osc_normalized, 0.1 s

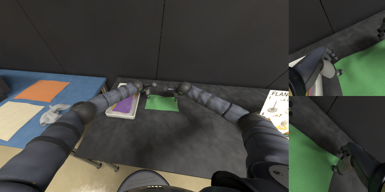R 610 -325 26, 0 -9 -100, 96 -28 3, 24, tips 15 20 125, 15 74 126, 6 45 72, -10 40 64, -21 39 58. L 667 -129 24, -6 -30 -95, -96 27 -2, 23, tips 15 -20 124, 15 -74 126, 7 -42 72, -10 -40 62, -21 -39 56. Base. Head -8 46. Camera 130 -12 582, 69 -10 -72, -14 -99 0

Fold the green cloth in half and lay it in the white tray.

[0.000, 0.000, 0.000, 0.000, 0.000, 0.000, 0.40, 0.000, 0.000, 0.000, 0.000, 0.000, 0.000, 0.000, 0.000, 0.000, 0.000, 0.001, 0.006, 0.000, 0.000, 0.000, 0.003, -0.001, 0.001, 0.000, 0.000, 0.000, 0.42, 0.000, 0.000, 0.000, 0.004, 0.007, 0.006, -0.006, -0.005, 0.008, 0.000, 0.000, 0.000, -0.002, -0.002, 0.013, 0.000, 0.000, 0.000, 0.000, 0.000]
